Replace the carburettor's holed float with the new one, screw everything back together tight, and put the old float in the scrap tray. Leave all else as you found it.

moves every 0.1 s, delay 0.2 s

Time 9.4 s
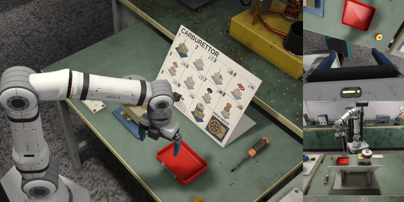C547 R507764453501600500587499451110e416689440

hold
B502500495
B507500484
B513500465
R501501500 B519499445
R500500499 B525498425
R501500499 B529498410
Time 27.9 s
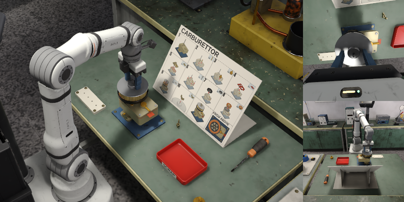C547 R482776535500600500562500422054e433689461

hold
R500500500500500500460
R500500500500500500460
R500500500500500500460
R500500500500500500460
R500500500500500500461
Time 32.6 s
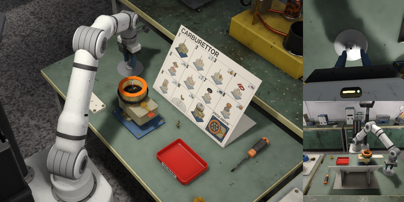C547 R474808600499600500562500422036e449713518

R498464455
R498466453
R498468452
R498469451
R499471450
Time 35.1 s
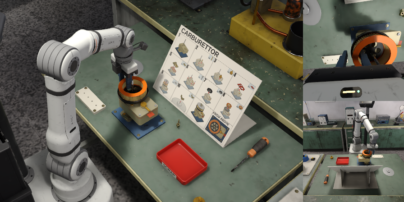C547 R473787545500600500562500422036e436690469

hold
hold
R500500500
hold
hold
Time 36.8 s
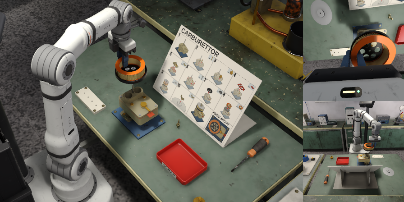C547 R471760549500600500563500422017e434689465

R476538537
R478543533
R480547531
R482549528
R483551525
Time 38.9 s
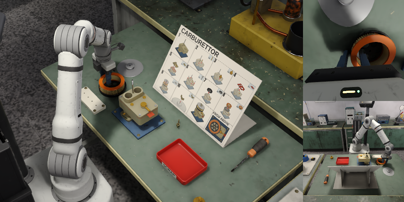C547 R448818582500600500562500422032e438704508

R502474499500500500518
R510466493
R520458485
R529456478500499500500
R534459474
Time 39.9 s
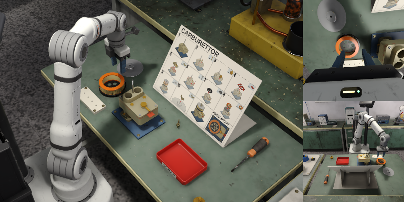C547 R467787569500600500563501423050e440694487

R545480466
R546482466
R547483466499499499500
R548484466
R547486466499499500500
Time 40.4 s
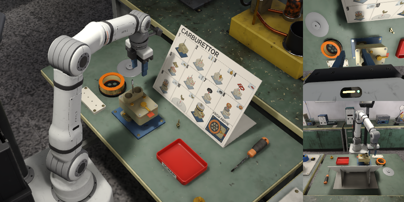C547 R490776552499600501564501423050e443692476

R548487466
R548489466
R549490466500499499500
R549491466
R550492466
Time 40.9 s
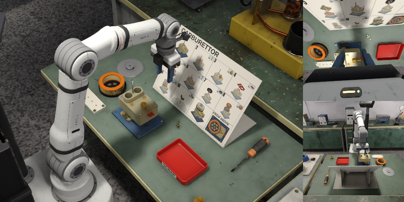C547 R514768536499600500565501424050e448692473

R550493467
R550496467
R550497467500499500500
R550499467
R551500468
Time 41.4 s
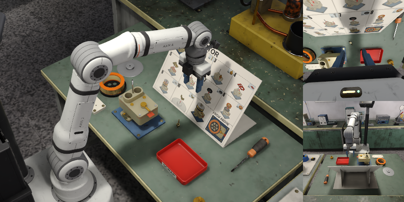C547 R539765519500600500566501425050e460695472

R551503469
R552505469499499499500
R552508470
R552511471
R551517474
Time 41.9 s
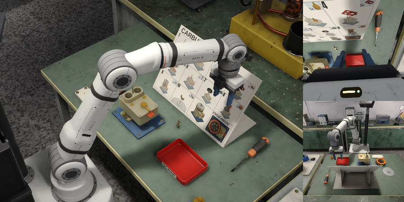C547 R565765503499600500567501425050e478703472

R550522476
R548528480500499499500
R545534485
R539542493
R532549500500500500500
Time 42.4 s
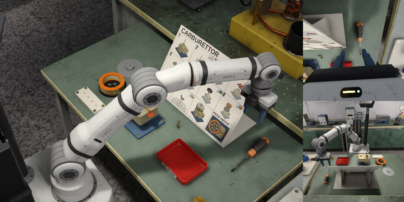C547 R590774491500600500567500426050e500719471

R522554508500499500500
R514554514
R506547517
R502537515
R500522509
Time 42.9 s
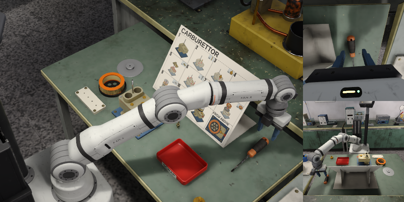C547 R605798492499600500568501427050e514739473

hold
hold
hold
hold
R499508498
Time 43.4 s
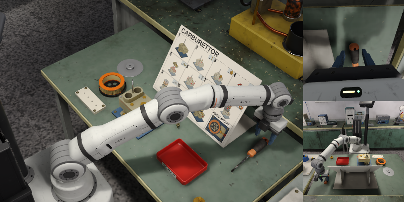C547 R605809496500600500568500427050e516741475

R498517496
R498523496
R499520498
R500512500
hold
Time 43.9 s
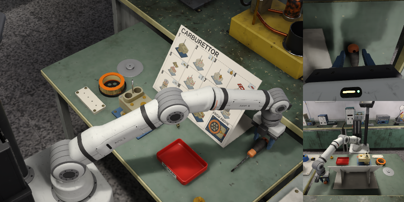C547 R605815495500600500568500427050e516741474

R500500500
R500499500500501500460
R500500500500501500460
R500500500500500500460
R499500500500500500460
R500499500500500500460
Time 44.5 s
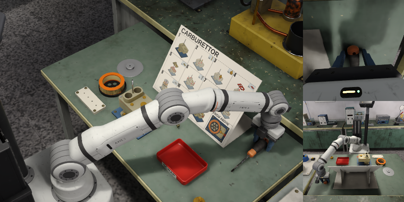C547 R605817495500600500568500426044e516742474

hold
hold
hold
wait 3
R500482500
R500464500
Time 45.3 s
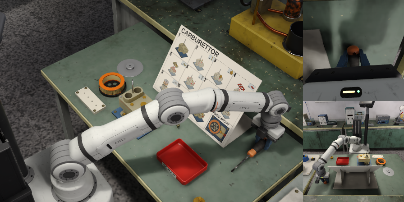C547 R605817495500600500568500427032e516742474

R499448499
R498445498500501499500
R492447494503509496500
R484452490505519492500
R475461483507529488500
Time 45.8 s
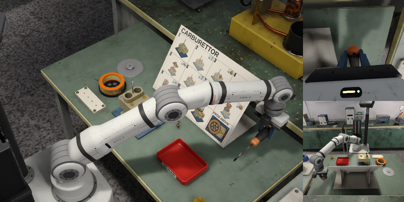C547 R605797495501600500567500426032e514738474

R470468479507535485500
R469477480507531481500
R471481485506521478500
R474486490506510476500
R475489493505504473500
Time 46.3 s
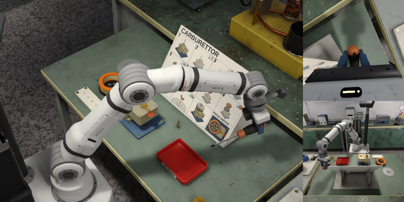C547 R592781486529596507524500403032e489709466

R475489495505501471500
R475487496505500471500
R478485496505500471500
R480484496504500471500
R481484498504500471500
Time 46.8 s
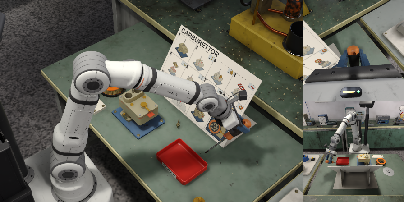C547 R580775483570570513518501402032e459693461

R482484497505500471500
R485489498505500471500
R488494498505500470500
R491500499505500470500
R492502498505500471500
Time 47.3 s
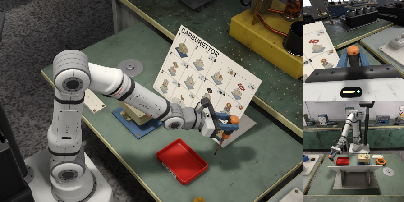C547 R571768481595527517518500402032e447690458

R494507499503500480500
R496513499
R499516500500500497500
R501517500
R502512500
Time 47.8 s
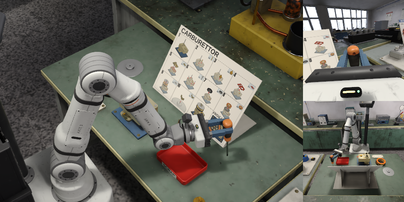C547 R568772481598494518518500402032e463695461

R500507500500500502500
R490510498499500509500
R478513496497500517500
R474516495496500522500
R481515496495501523500
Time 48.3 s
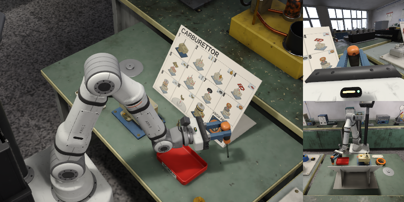C547 R565775480598496518518501402033e467696462

R487512497495501523500
R488508499497500523500
R489508499497499523500
R490508498497500523500
R490509498496500523500
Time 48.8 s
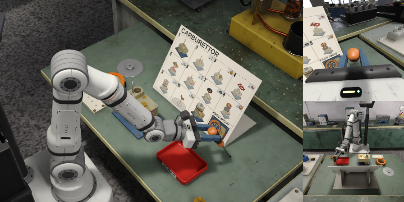C547 R557780479593532517518500402032e445690458

R491508498496500523500
R491508498496500523500
R492508498496500523500
R491508498496500523500
R492507499496500523500
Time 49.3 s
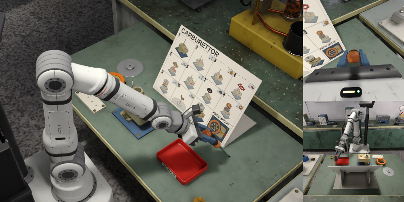C547 R552783478576564514518500402032e436689456

R494505499498500517500
R497504500499500509500
R498503500
hold
hold
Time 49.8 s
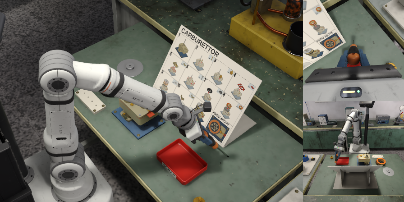C547 R550785477559580511518500402031e438689457

R500502500500500503500
hold
hold
R499501500
R499493500
R498482502499501504500
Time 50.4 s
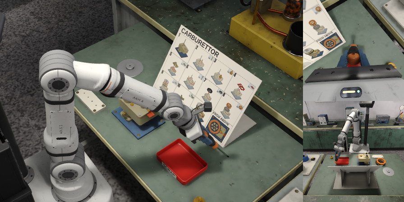C547 R550785477558581511518500402031e438689457

R491468509498505512500
R481460517498512522500
R474461522500526526500
R471466524502540525500
R468470528506550524500
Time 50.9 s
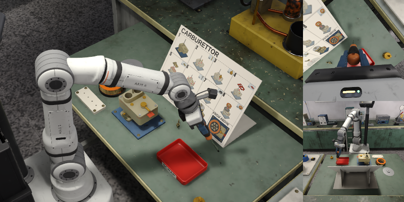C547 R544772481540592503507501400031e435689457

R465470533510555524500
R464471537511558517500
R464471540507560509500
R463472541503561503500
R464474541502561500500
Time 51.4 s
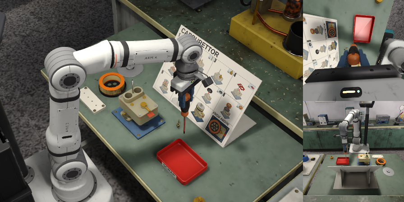C547 R527757496502600498426500433031e442689460

R465479541501560499500
R464483542500560500500
R467492538500553500500
R474504530501540500500
R483509519501525500500
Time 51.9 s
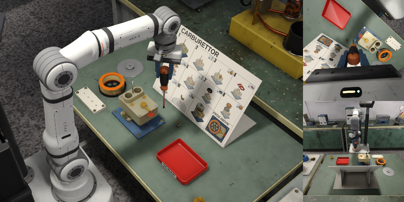C547 R509746516500600499404500529031e436689460

R493506509501512500500
R498502503
hold
hold
R500504500
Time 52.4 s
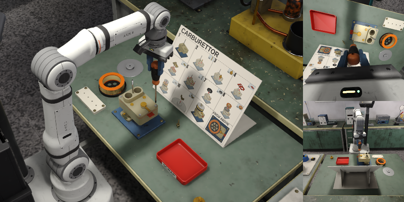C547 R503749523500600500418500557031e434689460

R499509500
R499512500
R499511500500496500500
R501506499500475500500
R501504499500452501500
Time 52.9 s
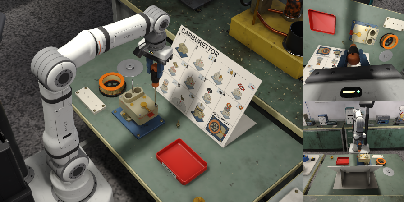C547 R503752523500600500417500556031e434689460

R502504499500438501500
R502504500500435501500
R502504500500434501500
R503504501500434501500
R502504501500435501500
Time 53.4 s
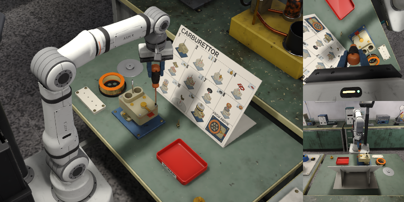C547 R503752522500600500404500474031e434689460

R502503501500435501500
R501503502500434501500
R501503502500434501500
R501503502500435501500
R500503502501435501500
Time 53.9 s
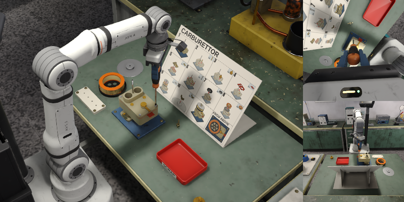C547 R504752523500600500482500402031e435689461

R500503502500435501500
R499503503500434501500
R499503503500434501500
R499503502501435501500
R498503501501435501500
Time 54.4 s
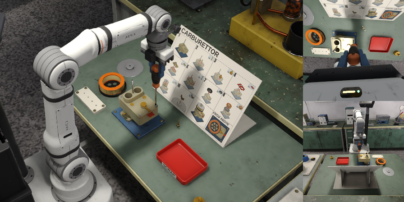C547 R504752524500600500581500441031e436689461

R498503501501435501500
R497503501501434501500
R497503500500434501500
R497503500500435501500
R498503499500435501500
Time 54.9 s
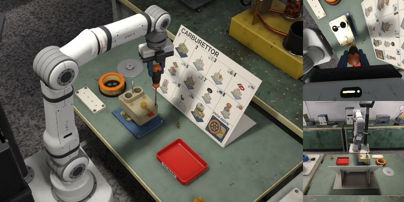C547 R503752524500600500588500547031e436689461

R499503499501435501500
R499503498501434501500
R499503498500434501500
R499503499500439501500
R500503499500460501500
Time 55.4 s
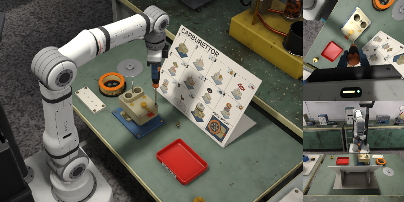C547 R502752523500600500496500600031e435689460

R500503500500483501500
hold
R500503500500499500500
hold
hold
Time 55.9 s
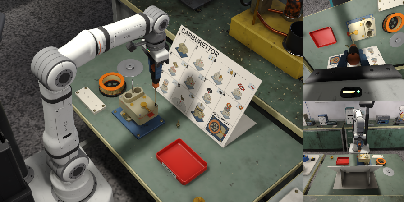C547 R502752523500600500451500587031e435689460

R500500500
R500496501500504500500
R500496501500524500500
R500497502500546500500
R500499502500560500500
R501499502500562500500
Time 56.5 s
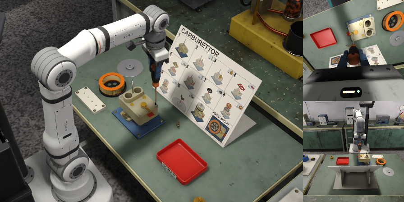C547 R502751523500600500461500592031e434689460

R501499501499562500500
R502500501499562500500
R502500501499562500500
R501500501500562499500
R501500500500562499500
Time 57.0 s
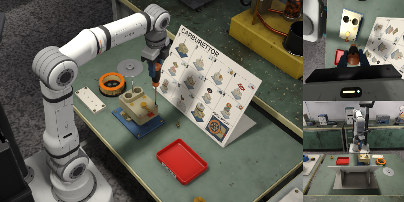C547 R503751524500600500560500580031e435689461

R502500500500563499500
R502500499500563500500
R502500499500562500500
R501499498499562500500
R501499498499562500500
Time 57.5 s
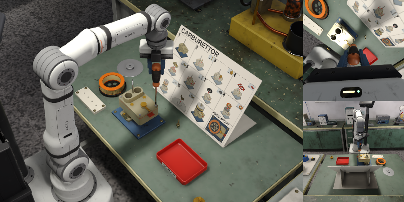C547 R504751524500600500599500484031e436689461

R501500498500563500500
R501500498500563500500
R500499498500562499500
R499499498500562499500
R498499498500562499500
